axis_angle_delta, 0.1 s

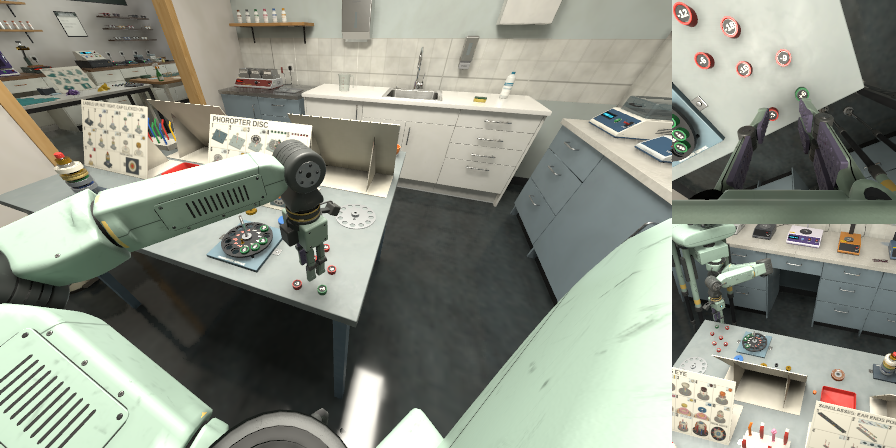R 540 -188 85, 1 0 -100, -99 -10 -1, 38. Base. Head -34 40. Camera 226 -48 492, 63 -43 -64, -56 -83 0

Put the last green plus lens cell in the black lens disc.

position: -2.6 -1.2 -2.8; rotation: -0.33 0.95 -0.02 0.5
base: 0.0 0.0 0.0
